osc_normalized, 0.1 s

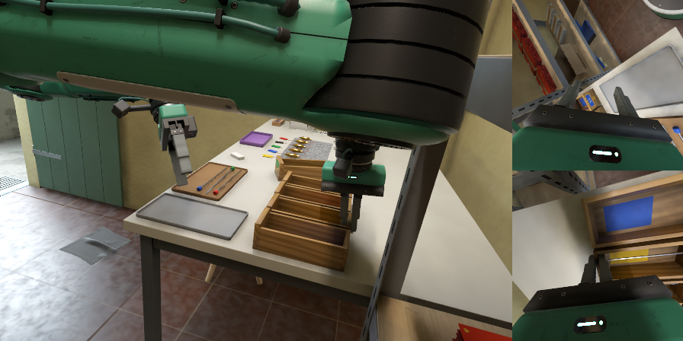R 498 -632 46, 0 -11 -99, -9 99 -11, 8. L 383 -321 116, -38 -54 -75, 57 51 -65, 66. Camera -102 -657 358, 87 34 -36, 39 -92 9

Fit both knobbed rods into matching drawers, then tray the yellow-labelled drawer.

[-0.006, 0.034, 0.031, 0.030, 0.008, 0.000, 1.00, 0.000, 0.000, 0.000, 0.000, 0.000, 0.000, -0.20]
